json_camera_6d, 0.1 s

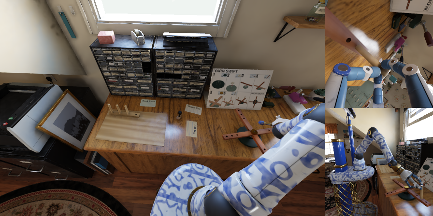R 711 95 747, 68 -5 73, 45 -77 -46, 7, tips 0 -5 131, 14 6 146, -14 5 146. Base. Camera 785, 0 -63 -78
{"arm": {"position": [0.711, 0.095, 0.747], "rotation": [-0.580, -0.642, 0.502, 0.446, -0.765, -0.464], "gripper": 0.007, "thumb": [0.000, -0.005, 0.131], "index": [0.014, 0.006, 0.146], "middle": [-0.014, 0.005, 0.146]}, "base": [0.000, 0.000, 0.000]}

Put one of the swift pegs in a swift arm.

{"arm": {"position": [0.711, 0.096, 0.749], "rotation": [-0.580, -0.642, 0.502, 0.447, -0.765, -0.464], "gripper": 0.000, "thumb": [0.000, -0.006, 0.131], "index": [0.008, 0.004, 0.144], "middle": [-0.007, 0.004, 0.143]}, "base": [0.000, 0.000, 0.000]}
